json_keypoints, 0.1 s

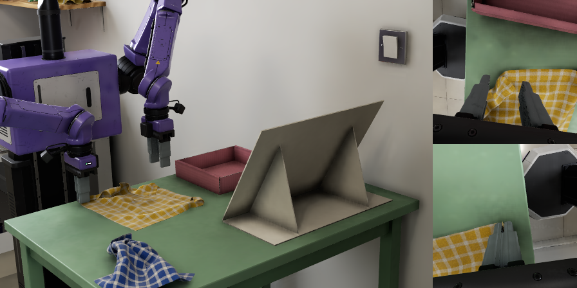R 309 -65 19, 0 0 -100, -100 -1 0, 2. L 348 156 86, 0 1 -100, 100 1 0, 44. Base. Camera 1954 -828 685, -77 57 -28, 60 80 -3
{"right": {"points": [309.8, -65.3, 139.4, 320.3, -65.3, 19.4, 298.2, -65.5, 19.5]}, "left": {"points": [347.2, 155.6, 206.0, 379.9, 156.7, 86.2, 315.4, 156.2, 85.9]}, "base": [0.0, 0.0, 0.000]}

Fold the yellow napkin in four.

{"right": {"points": [309.9, -65.2, 139.4, 319.3, -65.3, 19.4, 299.3, -65.4, 19.5]}, "left": {"points": [348.6, 154.0, 205.9, 381.3, 154.5, 86.0, 316.8, 155.2, 85.8]}}
